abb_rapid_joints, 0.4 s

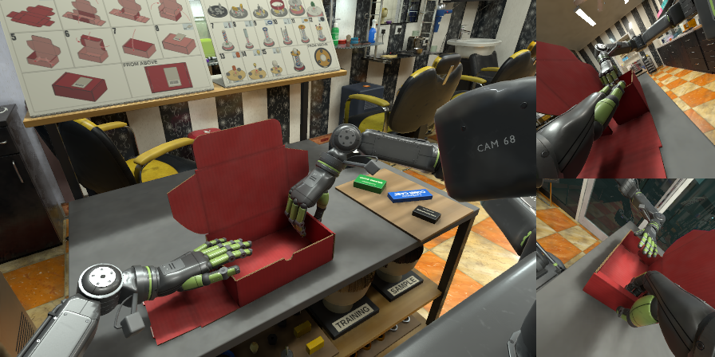R joints 89 42 -79 88 117 -74 -47, 481 -108 902, -1 2 -100, -5 100 3, 13, tips 17 38 124, 21 72 126, 4 60 125, -15 60 120, -29 58 110. L joints 62 58 -66 96 140 -58 -66, 443 138 863, -8 -54 -84, -13 84 -53, 29, tips 56 -105 72, 27 -143 97, 5 -154 102, -17 -145 97, -41 -125 81. Torso joints 286. Base. Camera 11 252 1366, 77 -41 -49, -49 -87 -3
T_ROB_R: MoveAbsJ [89.1,41.5,-79.3,88.5,117.3,-73.6,-47.4], vmax, fine, tool0;
T_ROB_R: g_MoveTo 13.1;
T_ROB_R: Set_thumb [17.1,37.5,124.3];
T_ROB_R: Set_index [20.9,71.5,125.5];
T_ROB_R: Set_middle [4.1,59.7,125.2];
T_ROB_R: Set_ring [-15.0,60.0,120.1];
T_ROB_R: Set_little [-28.7,57.9,109.9];
T_ROB_L: MoveAbsJ [62.2,58.2,-65.6,95.8,140.1,-58.1,-65.6], vmax, fine, tool0;
T_ROB_L: g_MoveTo 28.6;
T_ROB_L: Set_thumb [55.8,-104.9,72.4];
T_ROB_L: Set_index [26.8,-143.2,96.6];
T_ROB_L: Set_middle [4.5,-153.8,101.6];
T_ROB_L: Set_ring [-17.4,-145.3,97.4];
T_ROB_L: Set_little [-40.9,-125.2,80.8];
Set_torso [286.2];
Set_base [0.0,0.0,0.0];

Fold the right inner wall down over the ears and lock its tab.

T_ROB_R: MoveAbsJ [75.8,46.7,-68.9,85.8,131.4,-68.7,-63.8], vmax, fine, tool0;
T_ROB_R: g_MoveTo 12.7;
T_ROB_R: Set_thumb [15.1,35.4,124.8];
T_ROB_R: Set_index [20.9,63.0,125.5];
T_ROB_R: Set_middle [3.9,61.0,125.7];
T_ROB_R: Set_ring [-12.6,62.4,121.3];
T_ROB_R: Set_little [-27.9,55.9,109.7];
T_ROB_L: MoveAbsJ [62.1,58.1,-65.8,95.8,139.6,-58.0,-65.7], vmax, fine, tool0;
T_ROB_L: g_MoveTo 30.3;
T_ROB_L: Set_thumb [54.3,-103.1,76.4];
T_ROB_L: Set_middle [4.2,-153.9,101.5];
T_ROB_L: Set_ring [-17.5,-144.5,97.2];
T_ROB_L: Set_little [-39.5,-122.4,85.9];
Set_base [-0.1,0.0,0.0];
